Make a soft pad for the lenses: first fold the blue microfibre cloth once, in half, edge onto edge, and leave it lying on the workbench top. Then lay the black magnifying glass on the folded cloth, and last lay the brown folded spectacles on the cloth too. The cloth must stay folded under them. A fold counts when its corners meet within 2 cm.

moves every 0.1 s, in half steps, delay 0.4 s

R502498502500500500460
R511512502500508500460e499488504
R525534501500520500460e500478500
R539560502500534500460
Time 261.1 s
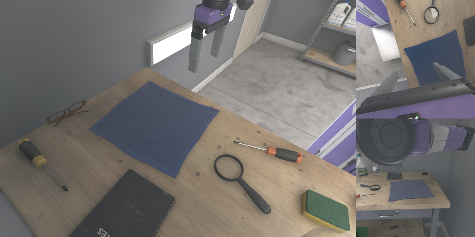C546 R525573382500600500440500420110e490522457

R554582503500546500473
R564594502500554500500
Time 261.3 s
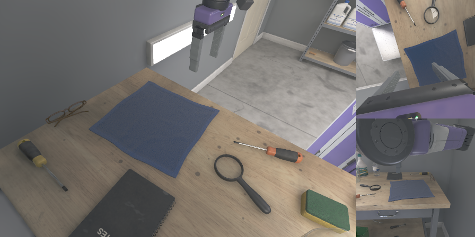C546 R527576382500600500436500423070e490521458

R566600502498558500500
R560592501498552500500e510570469
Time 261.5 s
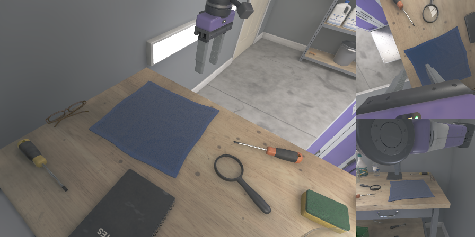C546 R531584382500600500426500433036e490521457

R549574501500542500500e512568473
R533548503500528500500e509544484
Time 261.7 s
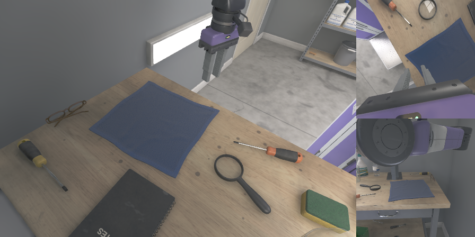C546 R538595382500600501413500450036e490526453

R515518501
R504500501
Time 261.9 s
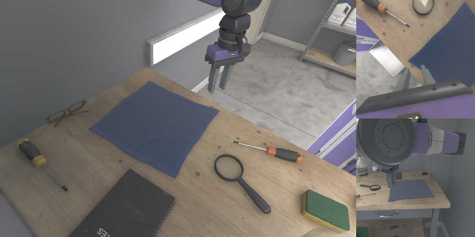C546 R544605382500600500406500467036e491534449

hold
hold
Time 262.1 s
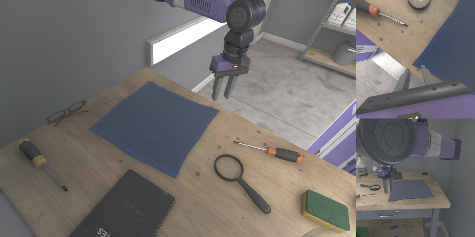C546 R547609382500600500403500474036e492539447

hold
R502496502500502500500
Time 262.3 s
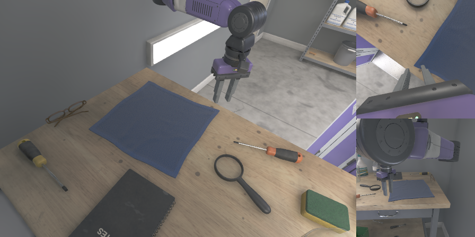C546 R547609382500600500403500475036e492540447

hold
R502496502
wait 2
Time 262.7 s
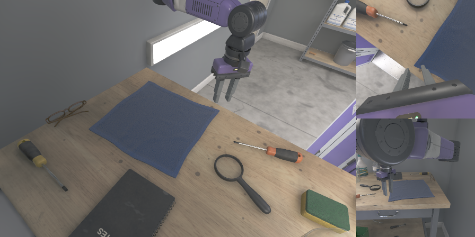C546 R547609382500600500403500475036e492540447

R500502502
R502522502
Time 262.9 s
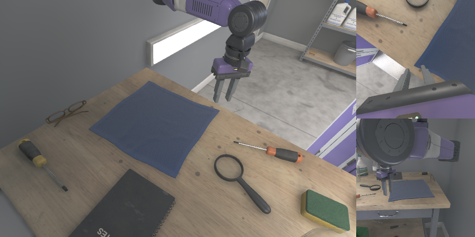C546 R547609382500600500403500476036e492540447

R505544503
R503556503
R503554503
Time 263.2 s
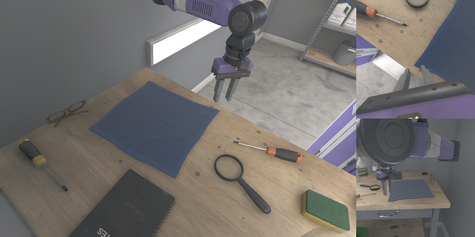C546 R547609382500600500403500476036e492540447

R503540503
R502524502
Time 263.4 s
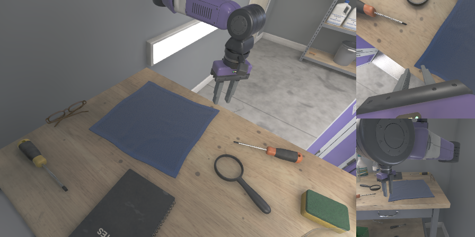C546 R548615382500600500403500476036e493542447

R500510502
hold
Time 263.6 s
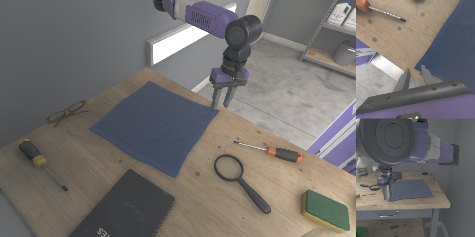C546 R548621383500600500403500476036e494546448

hold
R496502501500500500491
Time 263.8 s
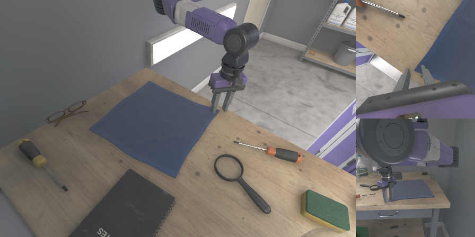C546 R548623383500600500403500476035e494548448

R494500499500500498482
R489500498
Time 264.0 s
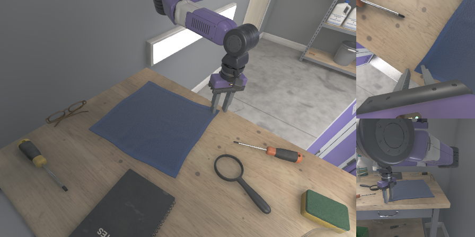C546 R548623383499600500403499476035e494547448

R489500498500500500475
R494500499
R494500499502500500495
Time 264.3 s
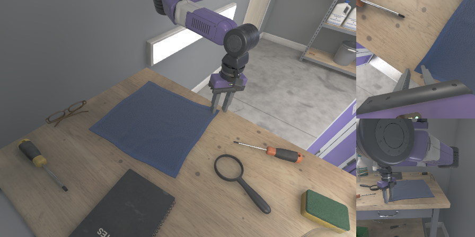C546 R547623383499600500403499476035e494547449

R493500497500500500495
R495500497
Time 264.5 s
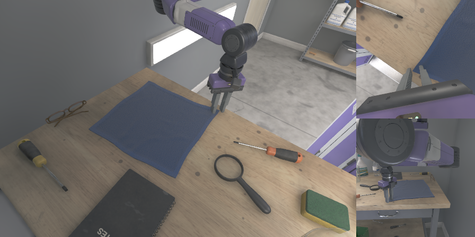C546 R546623382500600499403500476011e494547449

R498500498500500500500
R498500500
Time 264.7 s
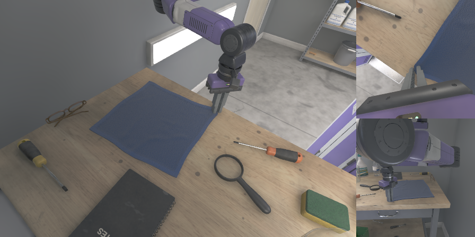C546 R545623382500600500403499476003e494547449

hold
hold
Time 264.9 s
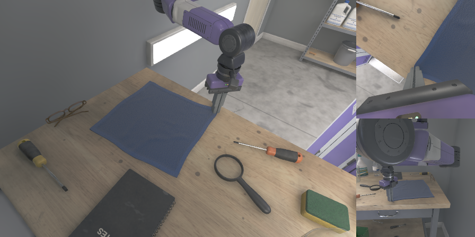C546 R544623382500600500403500476003e494546450

R485490495
R465476489
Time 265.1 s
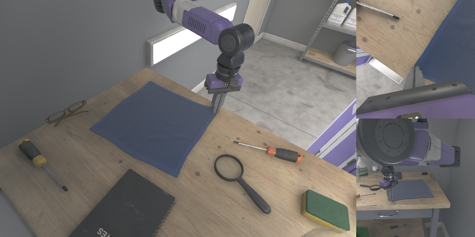C546 R544623382500600500403500476003e493546450

R445462483
R426454479
